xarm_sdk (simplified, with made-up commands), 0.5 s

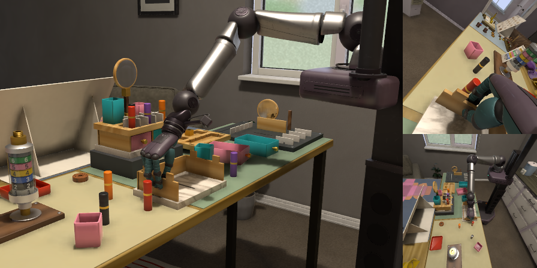R 287 544 40, -7 7 -100, -15 99 8, 0, tips 14 38 124, 20 53 126, 5 54 124, -10 43 56, -22 42 51. Base. Camera -621 1188 452, 73 -64 -24, -65 -76 1
arm.set_servo_cartesian([286.5, 544.2, 39.7, 175.5, -3.5, -171.3])
arm.set_gripper_position(3)
arm.move_thumb(14.5, 37.8, 124.2)
arm.move_index(20.2, 52.6, 126.0)
arm.move_middle(5.0, 53.6, 124.3)
arm.move_ring(-10.1, 42.7, 56.0)
arm.move_little(-22.0, 41.8, 50.9)
base.move(0.0, 0.0, 0.0)

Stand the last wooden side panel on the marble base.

arm.set_servo_cartesian([292.2, 535.3, 100.8, 176.3, -4.1, -172.4])
arm.set_gripper_position(174)
arm.move_thumb(14.5, 27.3, 124.6)
arm.move_index(20.7, 67.9, 126.4)
arm.move_middle(5.0, 65.0, 124.9)
arm.move_ring(-10.1, 40.7, 59.0)
arm.move_little(-21.9, 40.8, 51.9)
base.move(0.1, 0.2, 0.0)
